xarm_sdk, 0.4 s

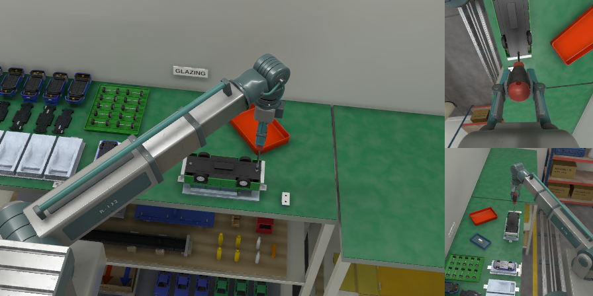R 495 -493 231, 0 0 -100, 99 -11 0, 28. Base. Camera -562 -425 1337, 67 2 -74, 9 -99 5
arm.set_servo_cartesian([494.8, -493.0, 230.7, 179.8, 0.0, 83.8])
arm.set_gripper_position(252)
base.move(0.0, 0.0, 0.0)

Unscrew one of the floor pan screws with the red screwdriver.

arm.set_servo_cartesian([493.0, -492.5, 228.8, 179.9, 0.1, 145.1])
arm.set_gripper_position(208)
